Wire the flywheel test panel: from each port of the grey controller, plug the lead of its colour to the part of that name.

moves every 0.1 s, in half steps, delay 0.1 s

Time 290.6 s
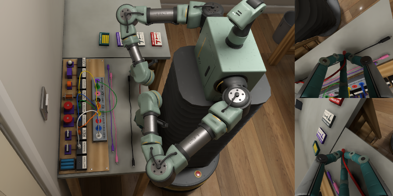C558 R529814492490571570510571430000t500488647i506505646m496504645e514737510 L537806402500600500505500400001t500512647i505495646m495496645e546746333

R503472486456500493500 L499498527
R500478487454500493500 L499498521
R500482487453500495500
R500484487453500495500
R500484487453500495500 L501496503
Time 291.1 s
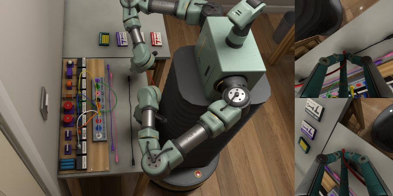C558 R529809488494591541513542410000t500488647i506505646m496504645e519736532 L536807406500600500505500400001t500512647i505495646m495496645e543747337

R500484487454500493500
R499486489456500493500
R499486489460500495500
R501488492468500495500
R500490494476500496500 L503498499
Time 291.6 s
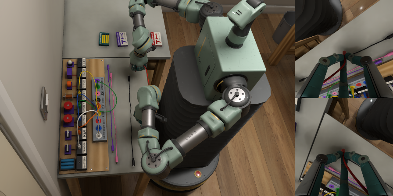C558 R528807485498600509514509401000t500488647i506505646m496504645e530740550 L536806406500600500505500400001t500512647i505495646m495496645e543747337

R501494496486500497500
hold
hold
hold
hold
